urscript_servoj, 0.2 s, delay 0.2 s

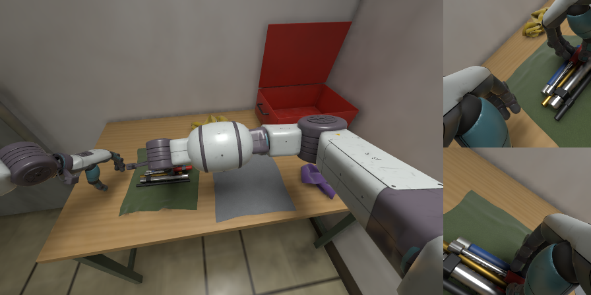R joints 95 22 -92 106 30 -86 91, 690 95 844, 4 0 -100, 100 -6 4, 20, tips 22 40 151, 29 80 154, 6 81 154. L joints 94 73 -87 116 60 -41 27, 663 309 884, 3 -2 -100, -89 45 -4, 67, tips 21 -14 153, 30 -102 155, 6 -102 155. Torso joints 459. Base. Head -12 45. Camera 206 -17 1420, 69 -15 -71, -21 -98 0
servoj([1.6564, 0.3799, -1.6049, 1.8525, 0.5190, -1.5034, 1.5956]) # right
rq_move(213) # right
set_thumb([0.022, 0.040, 0.151]) # right
set_index([0.029, 0.080, 0.154]) # right
set_middle([0.006, 0.081, 0.154]) # right
servoj([1.6493, 1.2755, -1.5153, 2.0260, 1.0523, -0.7179, 0.4633]) # left
rq_move(111) # left
set_thumb([0.021, -0.014, 0.153]) # left
set_index([0.030, -0.102, 0.155]) # left
set_middle([0.006, -0.102, 0.155]) # left
set_torso([0.459])
set_base([0.000, 0.000, 0.0000])
set_head([-0.2114, 0.7861])

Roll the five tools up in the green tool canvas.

servoj([1.6587, 0.3801, -1.6024, 1.8547, 0.5215, -1.5064, 1.5939]) # right
rq_move(172) # right
set_thumb([0.022, 0.024, 0.154]) # right
set_index([0.029, 0.085, 0.155]) # right
set_middle([0.006, 0.086, 0.154]) # right
rq_move(110) # left
set_thumb([0.021, -0.015, 0.153]) # left
